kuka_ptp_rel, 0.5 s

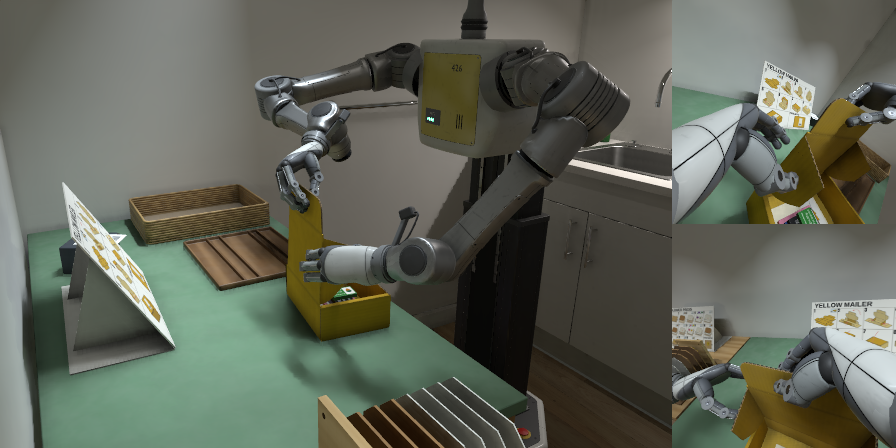R joints 74 33 -86 115 15 -59 137, 598 150 1069, 7 67 -74, 100 -5 6, 0, tips 17 43 133, 23 56 135, 6 54 134, -11 53 130. L joints 69 71 -116 96 49 40 92, 602 252 979, -20 -88 -42, -97 25 -6, 46, tips 14 -21 134, 25 -82 135, 6 -83 135, -11 -84 131. Torso joints 801. Base. Camera 1070 1127 1396, -46 -83 -33, -88 48 0

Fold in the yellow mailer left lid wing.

R: PTP_REL {A1 -0.16, A2 -0.10, A3 -0.04, A4 -0.22, A5 -0.14, A6 0.12, A7 -0.04}
R: SET_thumb({thumb_x 9.0, thumb_y 3.1, thumb_z -2.1})
R: SET_index({index_x -0.3, index_y -1.1, index_z -1.0})
R: SET_middle({middle_x 0.6, middle_y 3.0, middle_z 2.1})
L: PTP_REL {A1 -1.33, A2 -0.30, A3 3.19, A4 3.62, A5 2.14, A6 -4.36, A7 -3.03}
L: GRIP(47.5)
L: SET_thumb({thumb_x 0.3, thumb_y 1.7, thumb_z 0.5})
L: SET_index({index_x 0.0, index_y -1.4, index_z 0.0})
